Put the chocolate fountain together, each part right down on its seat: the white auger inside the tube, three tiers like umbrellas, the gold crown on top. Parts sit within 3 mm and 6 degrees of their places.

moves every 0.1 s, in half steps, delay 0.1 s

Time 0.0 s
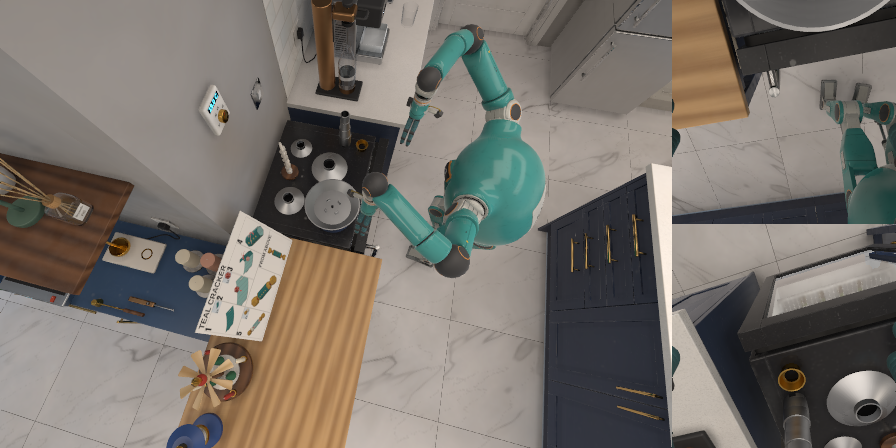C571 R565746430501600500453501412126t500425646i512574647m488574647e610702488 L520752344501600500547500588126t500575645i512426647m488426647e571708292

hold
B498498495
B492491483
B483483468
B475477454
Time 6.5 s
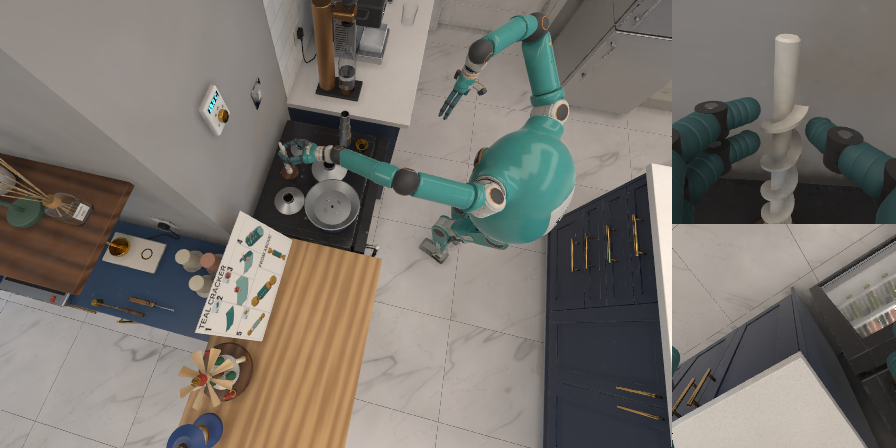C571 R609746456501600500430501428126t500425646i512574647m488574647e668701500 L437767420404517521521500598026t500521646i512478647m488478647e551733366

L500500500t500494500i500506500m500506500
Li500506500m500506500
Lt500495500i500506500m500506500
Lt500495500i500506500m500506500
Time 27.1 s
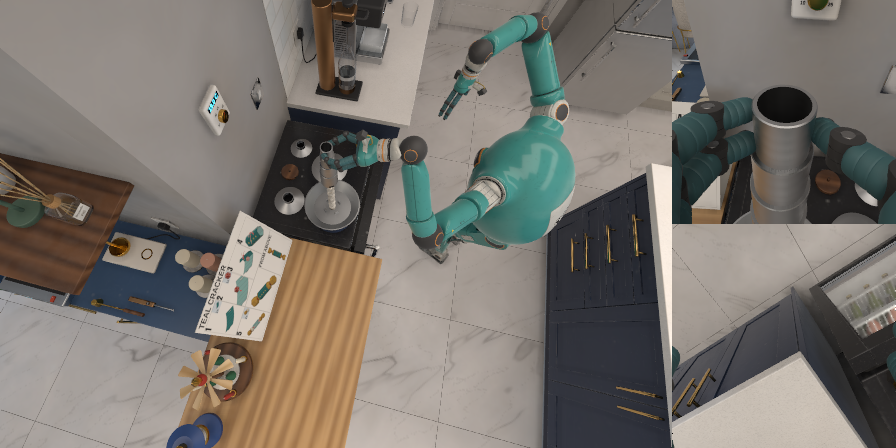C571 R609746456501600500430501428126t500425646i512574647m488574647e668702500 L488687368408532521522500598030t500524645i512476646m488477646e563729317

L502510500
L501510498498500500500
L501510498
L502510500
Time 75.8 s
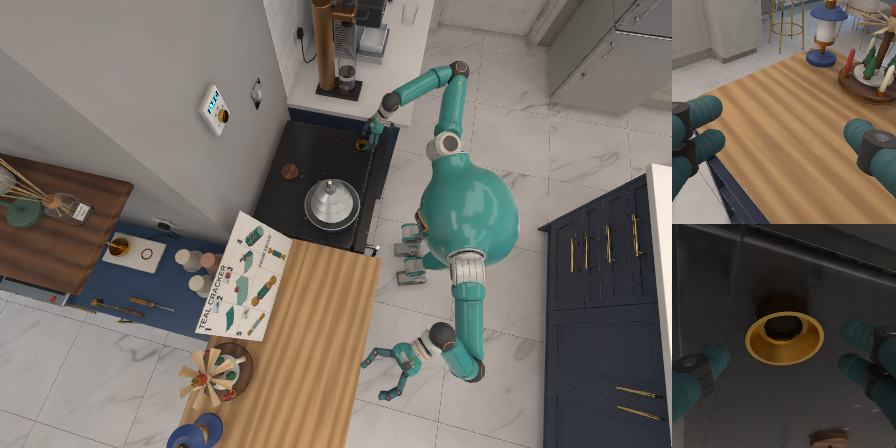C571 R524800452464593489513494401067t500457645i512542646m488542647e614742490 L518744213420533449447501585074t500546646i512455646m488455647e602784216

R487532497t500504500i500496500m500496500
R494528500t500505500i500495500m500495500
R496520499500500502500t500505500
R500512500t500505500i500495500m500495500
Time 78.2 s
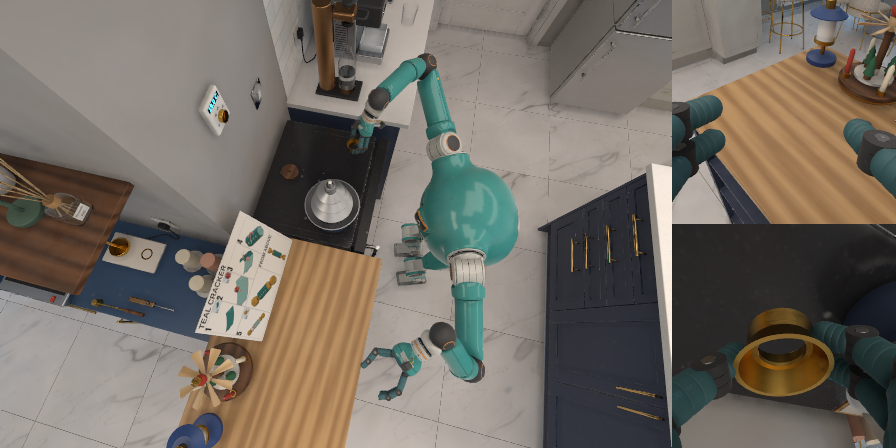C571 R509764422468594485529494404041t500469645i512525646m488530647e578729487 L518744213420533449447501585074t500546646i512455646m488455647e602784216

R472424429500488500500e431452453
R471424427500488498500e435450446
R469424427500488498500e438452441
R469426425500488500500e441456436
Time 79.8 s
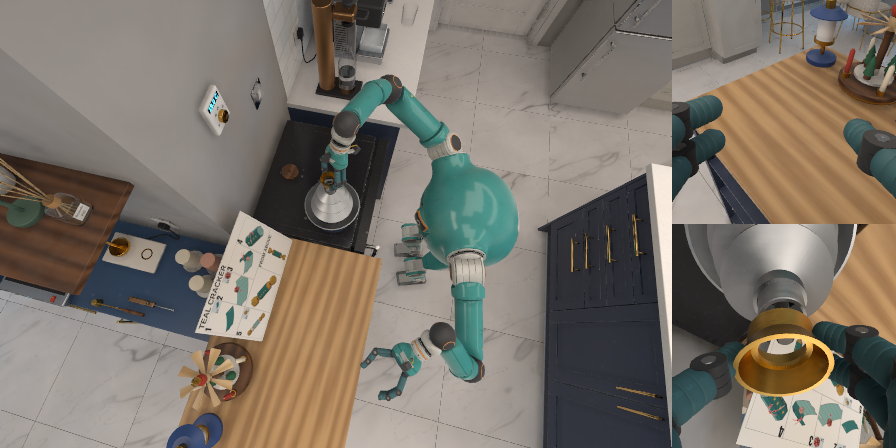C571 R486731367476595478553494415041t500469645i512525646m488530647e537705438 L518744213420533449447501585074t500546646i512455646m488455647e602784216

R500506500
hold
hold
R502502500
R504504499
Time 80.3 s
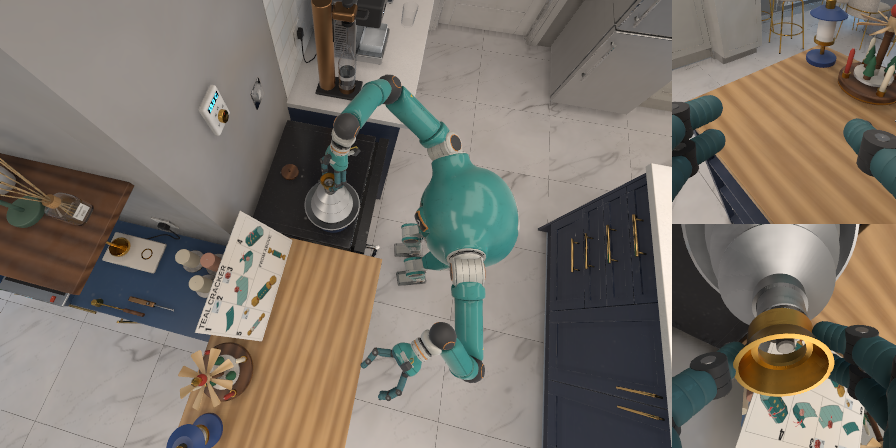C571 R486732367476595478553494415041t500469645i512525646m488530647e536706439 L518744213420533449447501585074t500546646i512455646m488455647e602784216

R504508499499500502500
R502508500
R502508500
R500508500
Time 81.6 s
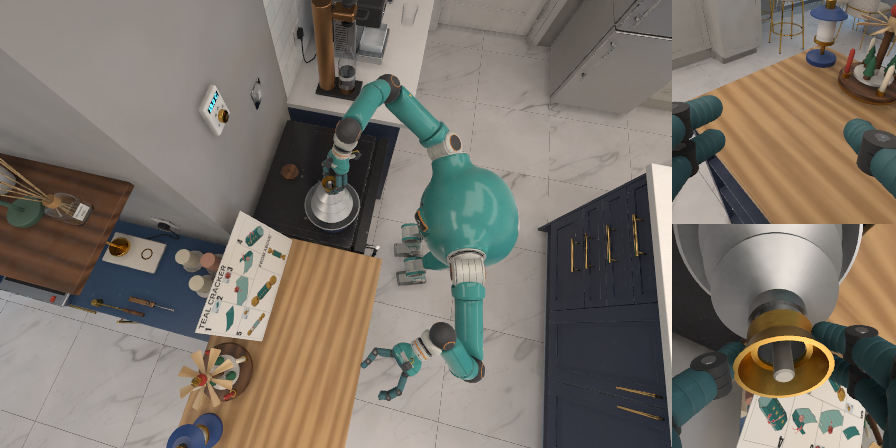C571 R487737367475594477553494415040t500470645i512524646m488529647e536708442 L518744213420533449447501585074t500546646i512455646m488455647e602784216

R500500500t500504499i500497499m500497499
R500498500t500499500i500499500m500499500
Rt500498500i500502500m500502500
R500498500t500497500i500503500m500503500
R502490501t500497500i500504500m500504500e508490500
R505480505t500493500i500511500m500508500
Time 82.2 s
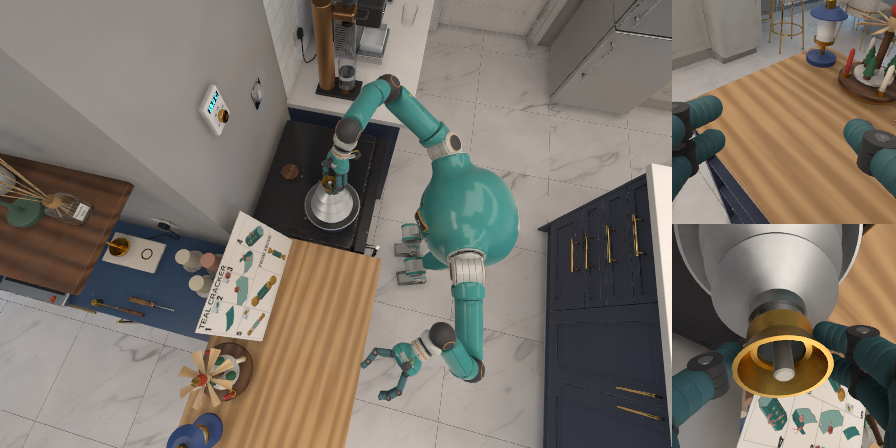C571 R487737367475594478553494415044t500467645i512526646m488531647e536708442 L518744213420533449447501585074t500546646i512455646m488455647e602784216

R511464510t500486500i500518500m500514500
R516454515t500485500
R528456520t500492500i500511500m500508500
R542464527t500498500
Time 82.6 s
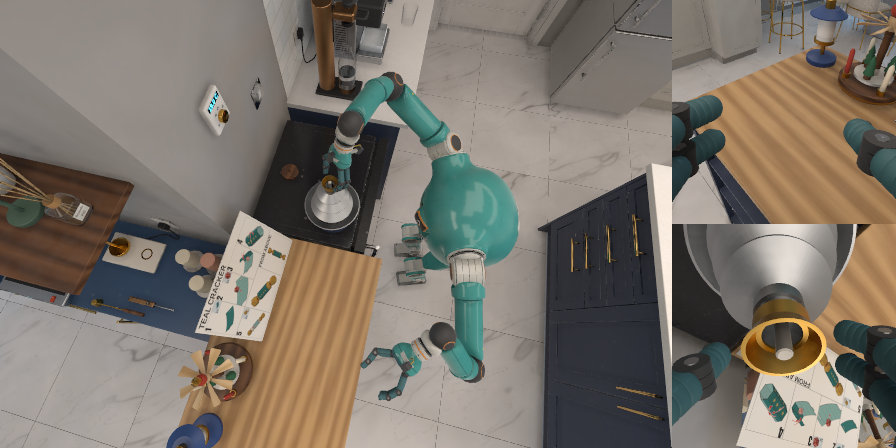C571 R490729369475594477553494416073t500453645i512542646m488544647e539704442 L518744213420533449447501585074t500546646i512455646m488455647e602784216

R561480538
R573492546e541496558
R573504546
R565510537
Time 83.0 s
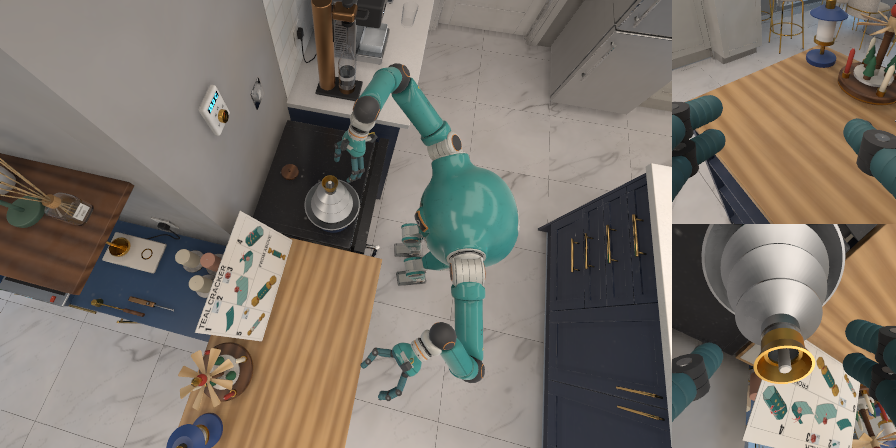C571 R501725376475594478553494415075t500453645i512545646m488545647e545703450 L518744213420533449447501585074t500546646i512455646m488455647e602784216

R546512526
R527508516
R512504507
hold
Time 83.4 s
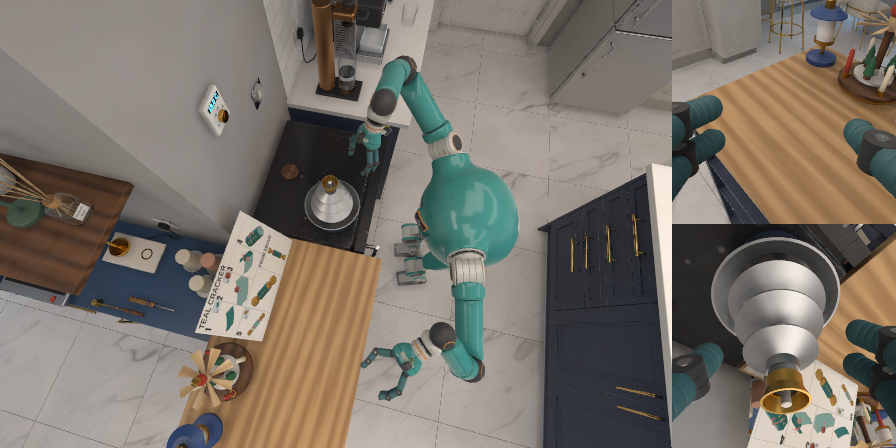C571 R512727382475594478553494415075t500453645i512545646m488545647e551705459 L518744213420533449447501585074t500546646i512455646m488455647e602784216

hold
hold
hold
hold
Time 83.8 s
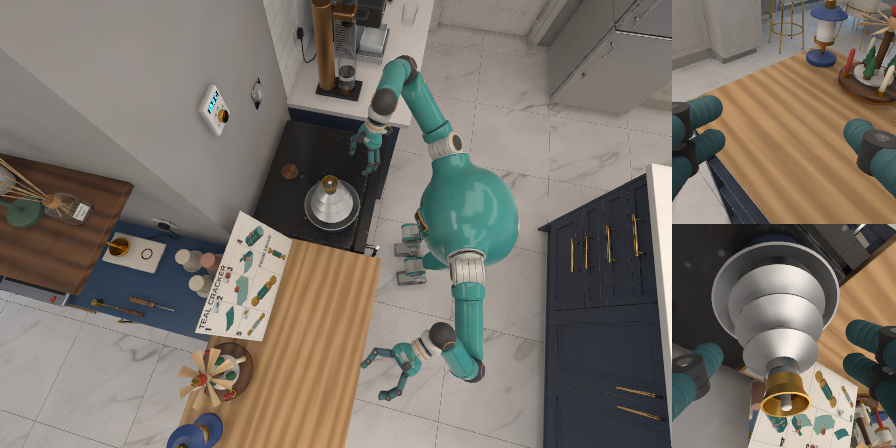C571 R512727383475594478553494415075t500453645i512545646m488545647e551705459 L518744213420533449447501585074t500546646i512455646m488455647e602784216

hold
hold
hold
hold
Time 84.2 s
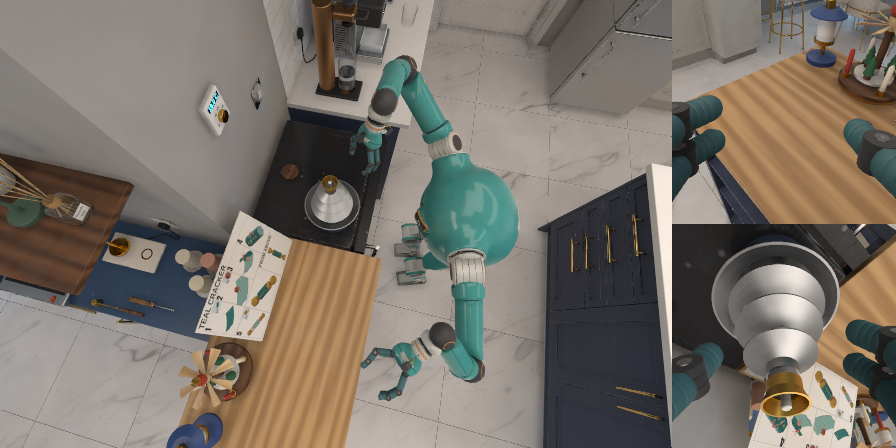C571 R512727383475594478553494415075t500453645i512545646m488545647e551705459 L518744213420533449447501585074t500546646i512455646m488455647e602784216

done
